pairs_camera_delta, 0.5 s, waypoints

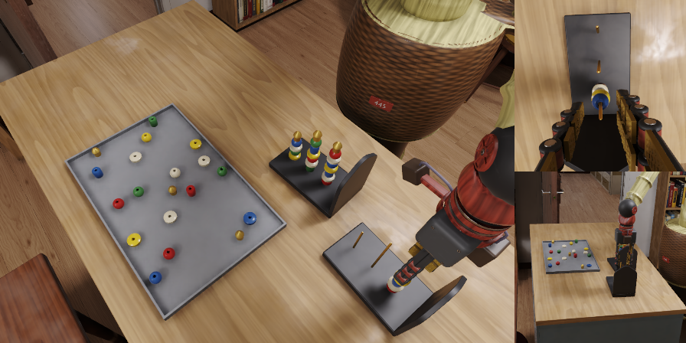R 243 145 540, 0 55 83, 80 -50 33, 39. Base. Camera 668, 0 -55 -83

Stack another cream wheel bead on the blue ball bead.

position x=-41 y=-50 z=-50 rotation rx=+0.3 ry=-0.4 rz=+0.2 grip=+4 | base forward=+0 left=+0 turn_left=+0.0
